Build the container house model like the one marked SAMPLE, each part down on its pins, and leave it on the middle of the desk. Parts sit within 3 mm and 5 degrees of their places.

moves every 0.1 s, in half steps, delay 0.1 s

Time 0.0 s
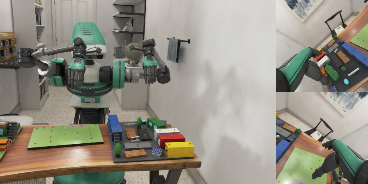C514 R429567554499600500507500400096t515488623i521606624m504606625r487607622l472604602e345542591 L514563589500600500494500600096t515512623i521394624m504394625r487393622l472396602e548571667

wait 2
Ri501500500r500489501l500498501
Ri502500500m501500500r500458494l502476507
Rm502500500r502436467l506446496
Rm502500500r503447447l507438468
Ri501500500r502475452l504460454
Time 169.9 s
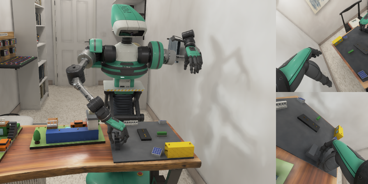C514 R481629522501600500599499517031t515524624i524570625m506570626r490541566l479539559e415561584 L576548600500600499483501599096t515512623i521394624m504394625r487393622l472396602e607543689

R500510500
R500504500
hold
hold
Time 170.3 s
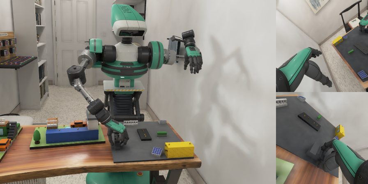C514 R481631522501600500599500517031t515524624i524570625m506570626r490541566l479539559e416563584 L576548600500600499483501599096t515512623i521394624m504394625r487393622l472396602e607543689

Rt500502500i500498500m500496499
Rt500504500i500495500m500494499
hold
Rt500503500i500495500m500495500
Rt500503500i500495500m500496500
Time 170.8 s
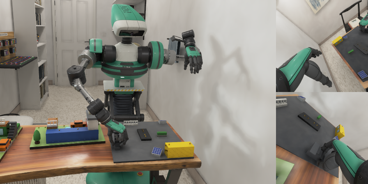C514 R481631522501600500599500517023t515527624i524565625m506565625r490541566l479539559e416563584 L576548600500600499483501599096t515512623i521394624m504394625r487393622l472396602e607543689

Rt500498500i500495500m500501500
Rt500503499i500499499m500499499
Rt501511497i499497498m500496498r500500498l500500498
Rt502518495i499495497m499492497r500500497
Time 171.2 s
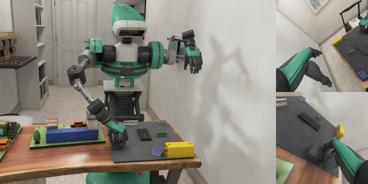C514 R481631522501600500599500517022t515526624i524563625m507564625r490541566l479539559e416563584 L576548600500600499483501599096t515512623i521394624m504394625r487393622l472396602e607543689

Ri499493498l501500497
R500496500r500500497
R499484501r500500497l501501498e493486496
R497468503501498501500l501500498e486478495
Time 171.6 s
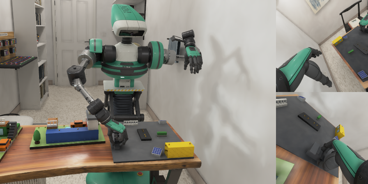C514 R481631522501600500599500517019t515529623i524563625m506563625r490540562l479539556e416563584 L576548600500600499483501599096t515512623i521394624m504394625r487393622l472396602e607543689

R489446506500494500500r500500497l500500498
R481428512500488500500
R468410520500482500500r499500497l500500498
R457404528500476500500
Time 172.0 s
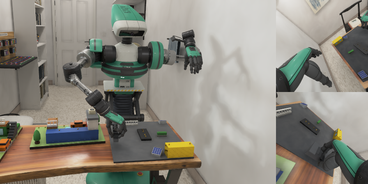C514 R478618524500600500597500523019t515529623i524563625m506563625r491540559l479539554e411558583 L576548600500600499483500599096t515512623i521394624m504394625r487393622l472396602e607543689

R452402531500472500500e451458506
R449402531503470500500t501514496r500501499l500501499e459458508
R445410536503468500500e462462508
R439422539501464501500
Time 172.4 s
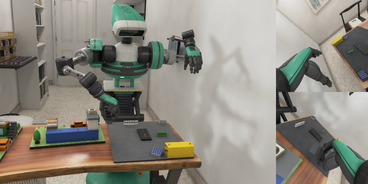C514 R468599530500600499591500541019t515529624i524563625m506563625r490541557l478540552e400550585 L576548600500600499483501599096t515512623i521394624m504394625r487393622l472396602e607543689

R434442542501462501500r500501499l500501499
R432458543503460500500
R432478543501460499500
R432492543500460500500r500502499l500501499
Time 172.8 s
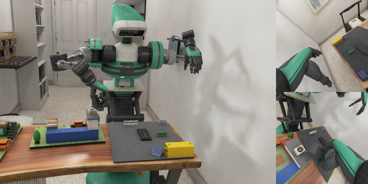C514 R454587539500600499577500564019t515529624i524563625m506563625r490542556l478541551e392545588 L576548600500600499483500599096t515512623i521394624m504394625r487393622l472396602e607543689

R431498545501460501500
R431500545501460501500e465492522
R432502543503460500500
R431504542503460500500
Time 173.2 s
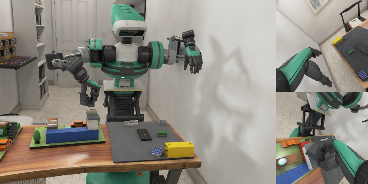C514 R440587548500600498556501583019t515529624i524563625m506563625r490543556l478542551e384544593 L576548600500600499483501599096t515512623i521394624m504394625r487393622l472396602e607543689

R429516543501460501500
R431528545501460501500
R431538545501460501500
R432542543501460501500
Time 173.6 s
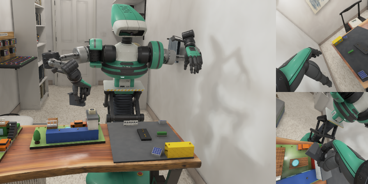C514 R426591557500600499530501595019t515529624i524563625m506563625r490543556l478542551e376544600 L576548600500600499483500599096t515512623i521394624m504394625r487393622l472396602e607543689

R432542543501460501500
R432540543500460500500
R431540545500460500500
R432542543501462501500
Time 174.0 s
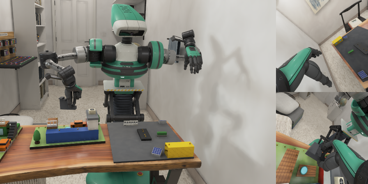C514 R412600566501600499501501600019t515529624i524563625m506563625r490543556l478542551e369545608 L576548600500600499483500599096t515512623i521394624m504394625r487393622l472396602e607543689

R438548540501464501500
R446556534500468500500
R463566525500478500500
R478570515500488503500
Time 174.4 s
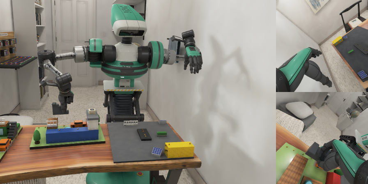C514 R399611574501600499476501597019t515529624i524563625m506563625r490543556l478542551e363545616 L576548600500600499483501599096t515512623i521394624m504394625r487393622l472396602e607543689

R489562506500494503500
R494552503
R499536501e504502493
R499524501t500514496i499492498
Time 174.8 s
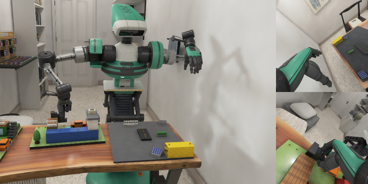C514 R397624576500600499472501596019t515529624i524563625m506563625r490543556l478542551e363548617 L576548600500600499483500599096t515512623i521394624m504394625r487393622l472396602e607543689

R500510500
hold
R500498500
hold
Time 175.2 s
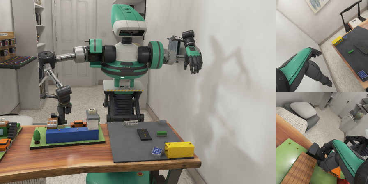C514 R397626576500600499472501596019t514529624i524563625m506563625r490543556l478542551e364548616 L576548600500600499483501599096t515512623i521394624m504394625r487393622l472396602e607543689

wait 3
R500502500
R500506500500500506500
R501508501502500510500
R501508501
R500506500
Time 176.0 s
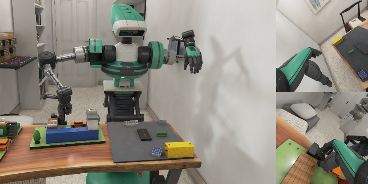C514 R397627576496600499473500596019t514529624i524563625m506563625r490543556l478542551e365549615 L576548600500600499483501599096t515512623i521394624m504394625r487393622l472396602e607543689

R499506501
R499506501
R500508500
R500508500
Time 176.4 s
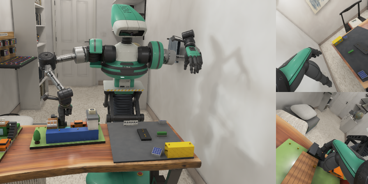C514 R397629576495600500473499596019t514529624i524563625m506563625r490543556l478542551e365549614 L576548600500600499483501599096t515512623i521394624m504394625r487393622l472396602e607543689

R500506500
R500504500
hold
hold
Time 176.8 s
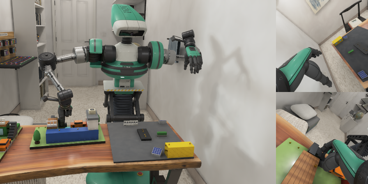C514 R397630576496600500473499596019t514529624i524563625m506563625r490543556l478542551e365550614 L576548600500600499483501599096t515512623i521394624m504394625r487393622l472396602e607543689

R500500500
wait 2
Rt501510498i499495498m500495498
R500498500t500503499i500498499m500498499
Rt500499500i500501500m500501500
Rt500499500i500502500m500502500
Rt500499500i500502500m500502500
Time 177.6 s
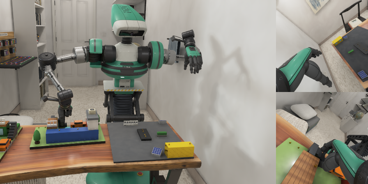C514 R397630576496600500473499596021t514527624i524563625m506564625r490543556l478542551e365550614 L576548600500600499483501599096t515512623i521394624m504394625r487393622l472396602e607543689

R500496500t500498500i500502500m500502500
R500484500t500498500i500502500m500502500
R501470501i500503500m500503500r500499501l500500501
R501450501i500503500r500498504l501498503
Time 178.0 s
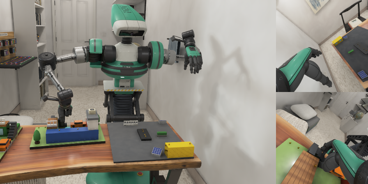C514 R397629576495600500473499596026t514526624i524566625m506566625r490543556l478542551e365549614 L576548600500600499483501599096t515512623i521394624m504394625r487393622l472396602e607543689

R507438501t501502500i500498500m500498500r500497510l501497509
R521440504t501504500i500496500m500496500
R541454508
R566468512501502499500t500499500i500501500m500501500
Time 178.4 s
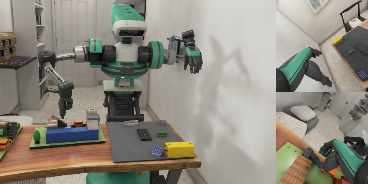C514 R399618576496600499473499596024t515527624i524566625m506566625r490540564l479539558e364547616 L576548600500600499483501599096t515512623i521394624m504394625r487393622l472396602e607543689

R587476515t501504500i499498500m500499500l501500500
R600480519501502499500t500500501i500499500
R604482520500504497500t500502500i500499500m500499500e532506456
R605482522t501508498i500495499m500495499r500500498l500500498
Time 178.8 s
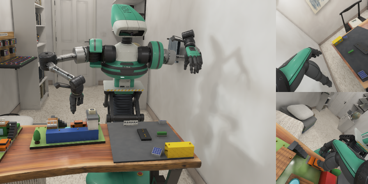C514 R415612579496600500474499596020t515530624i523564625m506564625r490540566l479539559e368548610 L576548600500600499483500599096t515512623i521394624m504394625r487393622l472396602e607543689

R604482520t500501500i500500501m500500501r500500501l499500500
R607488520500502497500r500500501l500500501
R607494520500504497500i500502501
R605506522
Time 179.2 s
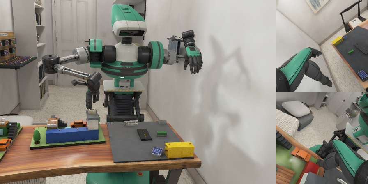C514 R438608584497600500476500597016t515532624i524563626m506563625r490540566l479539559e377551600 L576548600500600499483501599096t515512623i521394624m504394625r487393622l472396602e607543689

R604518520499504499500e572522455
R603526519e575522461
R603528519500502497500e578524466
R603528519500502497500e581526472
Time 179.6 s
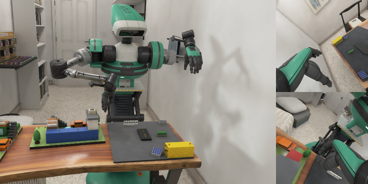C514 R460611588497600499478500598018t515530624i524563626m506564626r490540566l479539560e392556590 L576548600500600499483501599096t515512623i521394624m504394625r487393622l472396602e607543689

R601530521500504497500e583526476
R598528521
R593528518500502497500
R580530514498502496500
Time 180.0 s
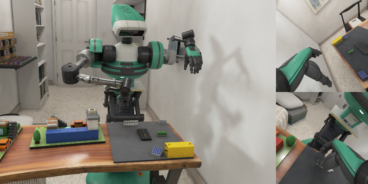C514 R481617592498600500480500598018t515530624i524563626m506564626r490540566l479539560e410561585 L576548600500600500483500599096t515512623i521394624m504394625r487393622l472396602e607543689

R563534512
R541538508
R523538505
R507532501
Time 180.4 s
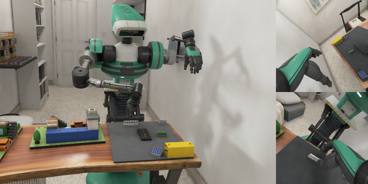C514 R495624595499600500481500598018t515530624i524563626m506564626r490540566l479539560e423566585 L576548600500600499483501599096t515512623i521394624m504394625r487393622l472396602e607543689

R501522501
R500512500
hold
hold
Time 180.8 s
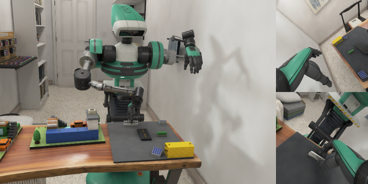C514 R496629595500600499481500598018t515530624i524563626m506564626r490540566l479539560e424568586 L576548600500600499483501599096t515512623i521394624m504394625r487393622l472396602e607543689

hold
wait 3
R500506500
R499514501
R499518501e503500500
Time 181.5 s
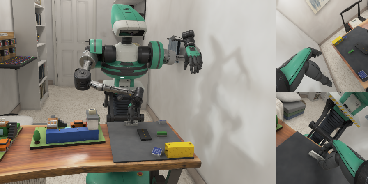C514 R496630595500600499481501598018t515530624i524563626m506564626r490540566l479539560e424568586 L576548600500600499483501599096t515512623i521394624m504394625r487393622l472396602e607543689

R500516500
R500512500
R500510500
hold
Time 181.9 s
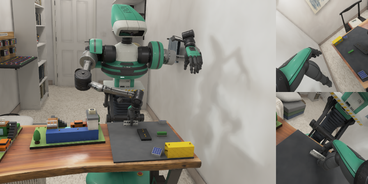C514 R496633595500600499481501598018t515530624i524563626m506564626r490540566l479539560e425569586 L576548600500600499483501599096t515512623i521394624m504394625r487393622l472396602e607543689

hold
Rt500503500i500496500m500496500
Rt500505500i500493500m500494500
Rt500505500
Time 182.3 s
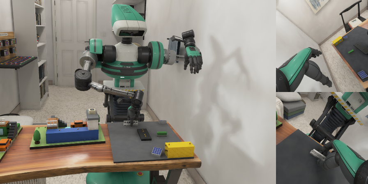C514 R496634595500600499481501598016t515531624i524562626m506562626r490540566l479539560e425569586 L576548600500600499483501599096t515512623i521394624m504394625r487393622l472396602e607543689

Rt500505500i500492499m500494499
R500500500t500499500i500497499m500494499
Rt500504499i499496499m500498499r500500499l500500499
Rt501510497i499496498m500497498r500500497l500500498
